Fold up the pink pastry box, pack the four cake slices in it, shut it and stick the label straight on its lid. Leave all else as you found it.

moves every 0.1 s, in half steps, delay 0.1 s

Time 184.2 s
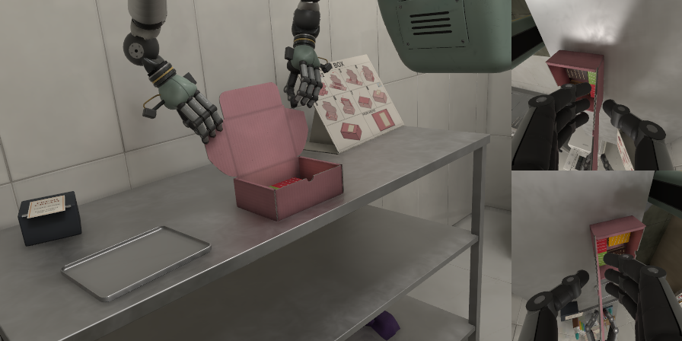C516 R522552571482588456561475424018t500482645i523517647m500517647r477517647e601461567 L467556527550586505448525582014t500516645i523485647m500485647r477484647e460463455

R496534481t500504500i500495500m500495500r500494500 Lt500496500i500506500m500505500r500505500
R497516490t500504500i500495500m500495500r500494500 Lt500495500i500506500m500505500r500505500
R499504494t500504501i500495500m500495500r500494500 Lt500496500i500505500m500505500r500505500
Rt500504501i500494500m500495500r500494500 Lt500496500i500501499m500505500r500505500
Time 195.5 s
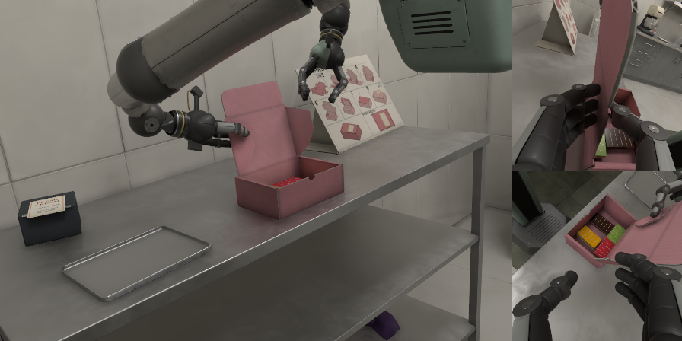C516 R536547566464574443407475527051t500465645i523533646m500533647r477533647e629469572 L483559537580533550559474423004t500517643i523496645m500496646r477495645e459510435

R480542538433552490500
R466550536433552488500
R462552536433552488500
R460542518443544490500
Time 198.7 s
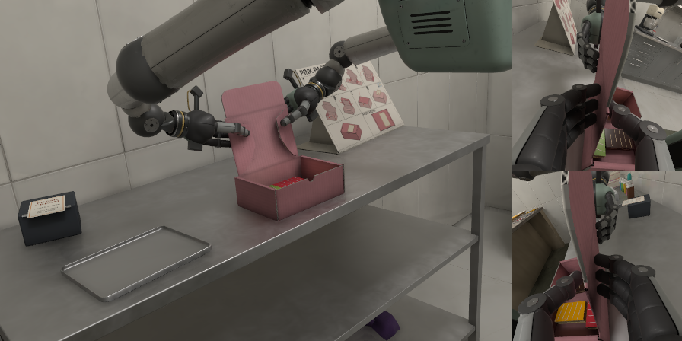C516 R507560555434533432437524574008t500478642i523504644m500503645r477503645e619507565 L483559538580533550559474423004t500517644i523496645m500496646r477495646e459510436

Ri500493499m500492498r500493498
Ri500493498m500492498r500493498
Rt500508499r500493498
Rt500509498i500493498r500493498
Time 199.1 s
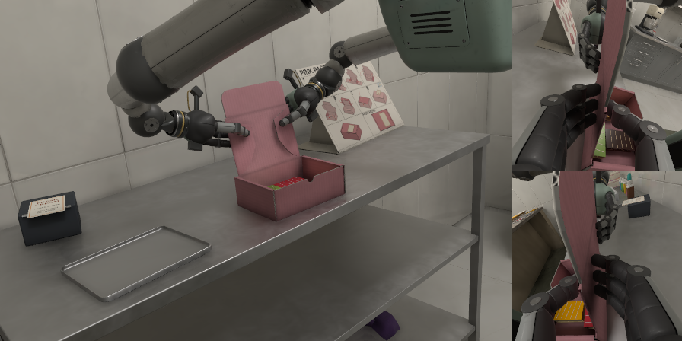C516 R507560555434533432437524574005t500479643i523501645m500501645r477501645e619507565 L483559537580533550559474423004t500517644i523496645m500496646r477495646e459510436

Rt500510497m500493497
Rt500511497m500492497r500493497 Li500504499r500509496
Ri500493497r500492497
hold
Rr500493497
R504498498500502500500t500505498i500497498m500496498r500497498
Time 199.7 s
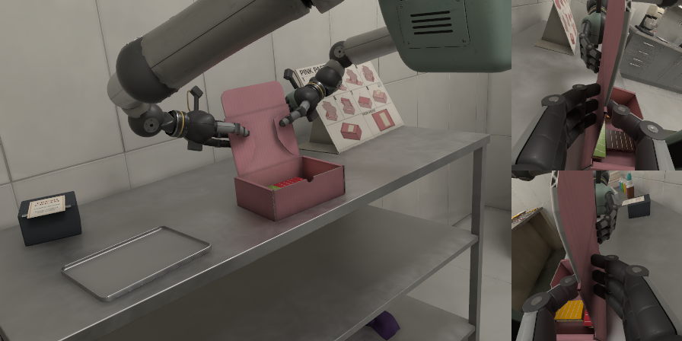C516 R507560555434533432437524574004t500478644i523501646m500500646r477500646e619507565 L483559537580533550559474423004t500517644i523496646m500496646r477495646e459510436

R508496499502504500500t500500499i500501500m500501500r500501500
R512496501502506500500t500499500
R512496503500508500500i500501500m500501500r500501500 Lt500488495i500505498m500509497r500511495
R512498503500508502500t500499500i500501500
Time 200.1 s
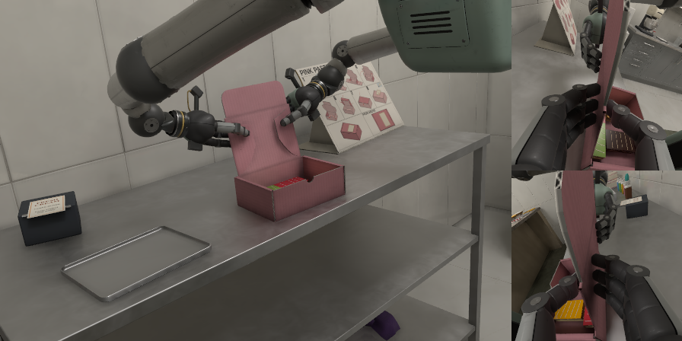C516 R508560556432534435439524576008t500477644i523503646m500502646r477502646e624508565 L483559537580533550559474423004t500517644i523496646m500496646r477495646e459510436

R512498501502506502500t500501499i500499499
R521498506500504500500t500498499i500503499m500503499r500503499
R533498514t500497500i500506500m500506499r500506499
R546498523t500496500i500507500m500507499r500507499
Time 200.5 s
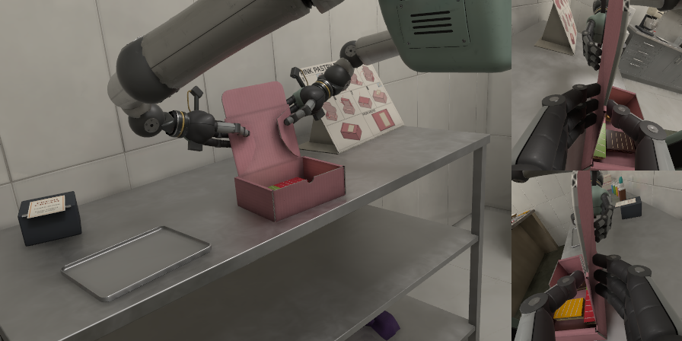C516 R512560557429533438442523578013t500474644i523505646m500504646r477504646e630509565 L483559537580533550559474423003t500517644i523496646m500496647r477495646e459510436

R555496530t500496500i500510500m500509499r500510499
R556488536504500500500t500494501i500511500m500511500r500511500
R554476540510500501500t500492501i500514501m500515501r500515501
R544450541518502500500t500490501i500514501m500515501r500515501
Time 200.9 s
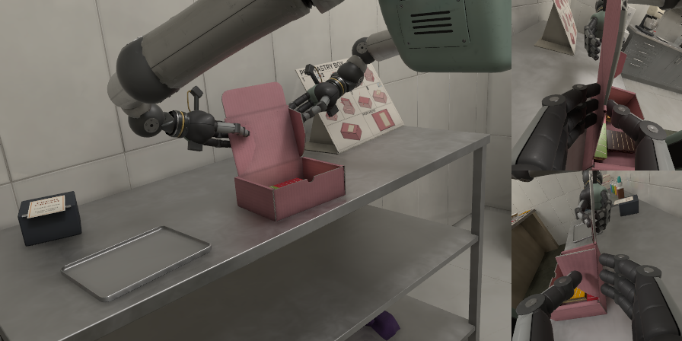C516 R523558565429534439443521579028t500469644i523516646m500515645r477515646e637505566 L483559537580533550559474423003t500517644i523496646m500496647r477496646e459510436

R530416542530502499500t500489501i500513501m500514501r500514501e539438512
R501398530544502501500t500488500i500513500m500513500r500513500e529432513
R466398514554504500500t500487500i500512500m500512500r500512500e509438513
R438410495556504500500t500487500i500512500m500512500r500512500e482452514
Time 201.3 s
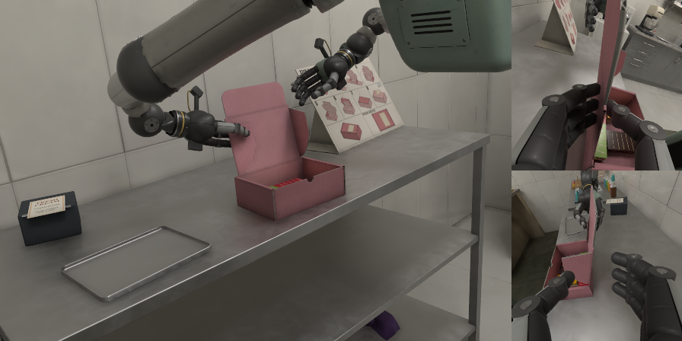C516 R526541574427549452444499583056t500458645i523531647m500531646r477531647e645491568 L483559538580533550559474423003t500517644i523496646m500496647r477496646e459510436

R421416483558504500500t500487500i500512500m500512500r500512500
R414424478556504500500t500489500i500511500m500510500r500511500
R414426478556504500500t500494500m500507500r500507500
R438444481542504501500
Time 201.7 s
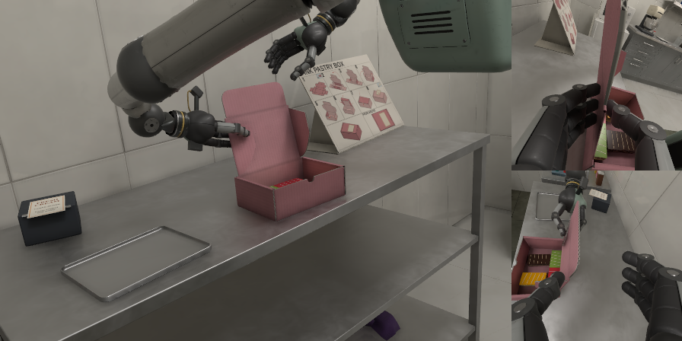C516 R509524572426564479446464576082t500444645i523545647m500544647r477545647e634483571 L483559537580533550559474423003t500517644i523496646m500496647r477496646e459510436

R475474489t500501500
R498494498504502500500
Rt500503500
hold
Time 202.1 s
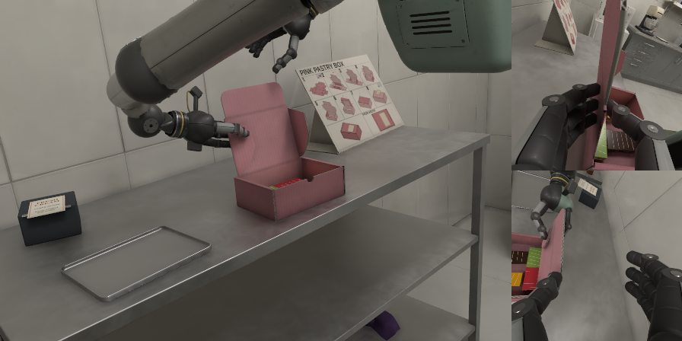C516 R503519570426566489448453571085t500444645i523547647m500547647r477547647e631481571 L483559537580533550559474423003t500517644i523496646m500496647r477496646e459510436

Rt500503500
R483506494t500503500
R459514491t500504500
R443520490500498502500t500504500
